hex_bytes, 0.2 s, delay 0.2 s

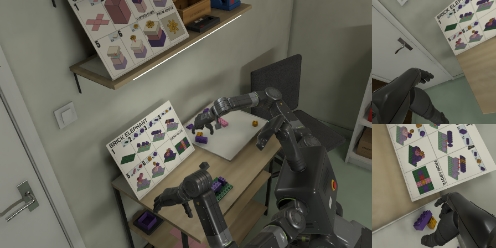R 11 1135 1408, 3 97 26, -99 0 11, 53, tips 15 0 125, 15 94 125, 6 43 74, -10 40 66, -22 39 60. L -105 986 792, 0 100 0, 91 0 -41, 96, tips 15 12 123, 21 -106 124, 4 -106 125, -13 -107 122, -28 -104 102. Base. Camera 2001, -4 61 79, 100 7 0

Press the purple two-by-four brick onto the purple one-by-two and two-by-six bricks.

7E683484A8417B38E271D8008008008008008008008008008008008008008008007FB802801800800800000800800800800800800800800800800800800800800800800800800
